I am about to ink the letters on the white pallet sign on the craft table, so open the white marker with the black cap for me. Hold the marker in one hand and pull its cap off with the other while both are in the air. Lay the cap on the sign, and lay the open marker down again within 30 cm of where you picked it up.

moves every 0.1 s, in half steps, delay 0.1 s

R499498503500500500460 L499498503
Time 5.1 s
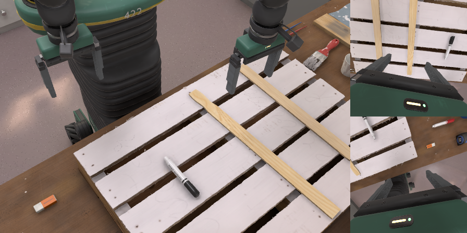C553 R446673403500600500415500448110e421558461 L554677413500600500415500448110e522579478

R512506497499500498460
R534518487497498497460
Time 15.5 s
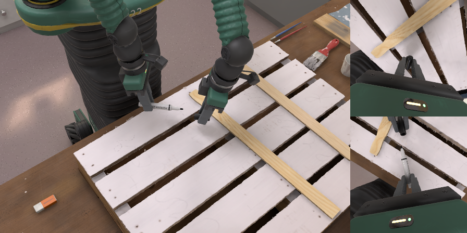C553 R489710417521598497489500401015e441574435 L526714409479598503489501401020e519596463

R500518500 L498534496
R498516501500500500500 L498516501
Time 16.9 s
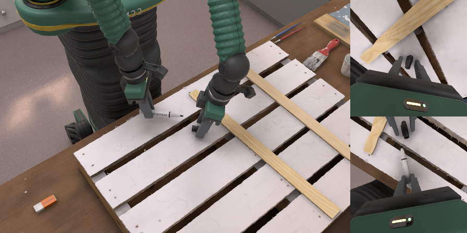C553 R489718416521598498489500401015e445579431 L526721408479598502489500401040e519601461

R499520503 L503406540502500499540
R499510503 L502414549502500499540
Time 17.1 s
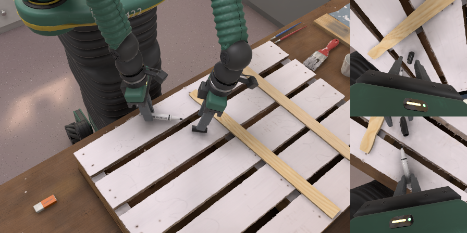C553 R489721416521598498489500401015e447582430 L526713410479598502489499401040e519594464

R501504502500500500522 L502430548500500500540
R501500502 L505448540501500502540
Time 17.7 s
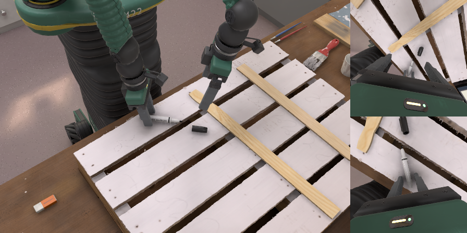C553 R489723416521598498489500401037e448583429 L527695421479598502489500401110e516579475

hold
hold
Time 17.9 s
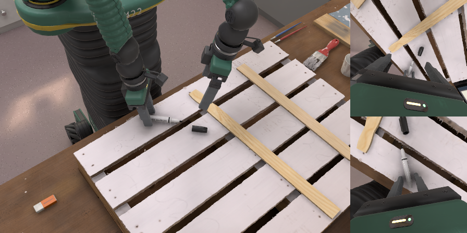C553 R489723416521598498489500401037e448583429 L527695421479598502489500401110e516580475

hold
R495476504
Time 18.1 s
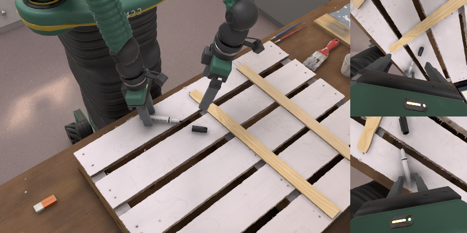C553 R489723416521598498489500401037e448583429 L527695421479598502489500401110e517580475

R490454507
R481434511
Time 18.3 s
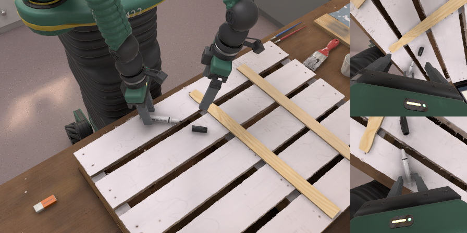C553 R488720417521598498489500401037e447582430 L527696421479598503489500401110e517580475

R469426518500500500540
R457426526500500500540
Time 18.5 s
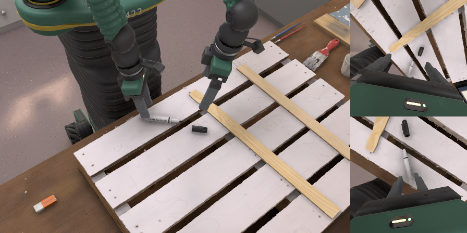C553 R486713418521598498489500401037e443577433 L527696421479598503489500401110e517580475

R451432528500500500540
R453444528500500500540
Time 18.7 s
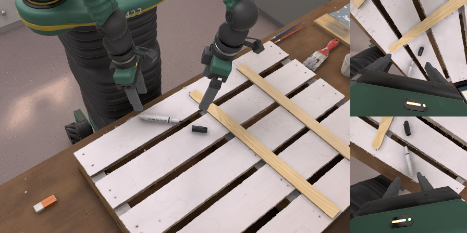C553 R481705421521598497489500401061e436570437 L527695421479598503489500401110e517580475

R458454523501498502540
R467466519503498501527
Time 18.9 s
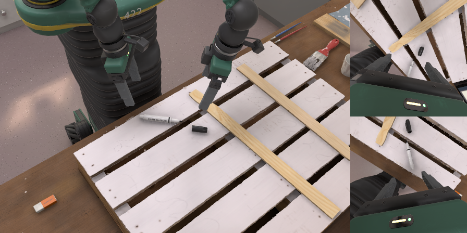C553 R476700423521598497489499401090e429565443 L527695421479598503489500401110e517580475

R478476514502500499500
R488488508
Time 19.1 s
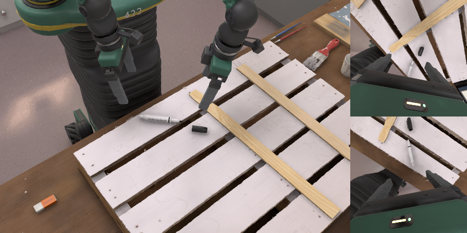C553 R473696425521598498490500401110e425563446 L527695421479598503489500401110e517580475

R495494504
hold
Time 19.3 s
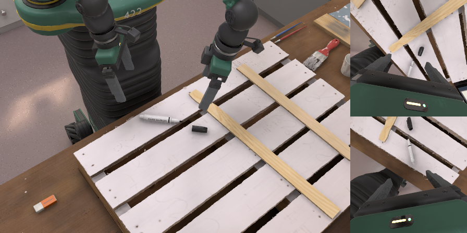C553 R472696425521598497489500401110e423562448 L527695421479598503489500401110e517580475

hold
hold
hold
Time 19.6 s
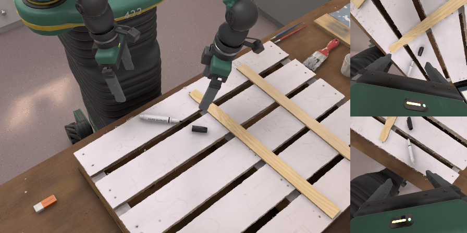C553 R472696425521598498489500401110e423562448 L527695421479598503489500401110e517580475

R501498502
hold
R501496502
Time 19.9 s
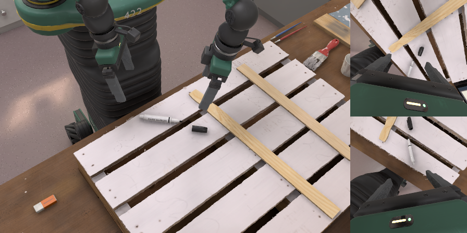C553 R472696425521598498489500401110e423562448 L527695421479598503489500401110e517580475

hold
hold
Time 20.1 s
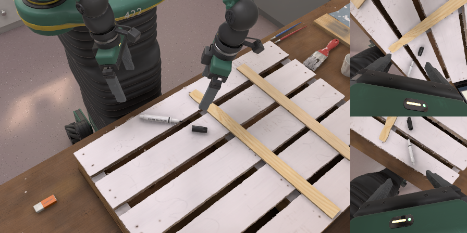C553 R472695425521598498489500401110e423562448 L527695421479598503489500401110e517580475

hold
hold
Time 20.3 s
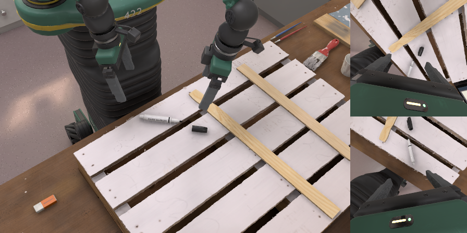C553 R472695425521598498489500401110e423562448 L527695421479598503489500401110e517580475

hold
hold
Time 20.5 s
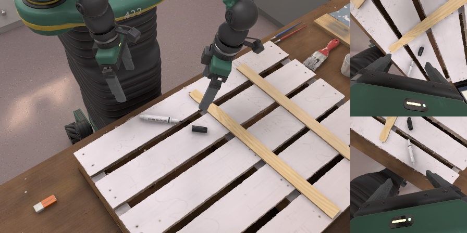C553 R472695425521598498489500401110e423562448 L527695421479598503489500401110e517580475

hold
hold
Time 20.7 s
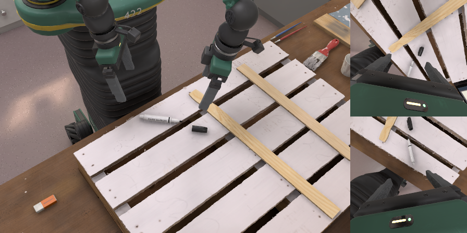C553 R472695425521598498489500401110e423562448 L527695421479598503489500401110e517580475

done
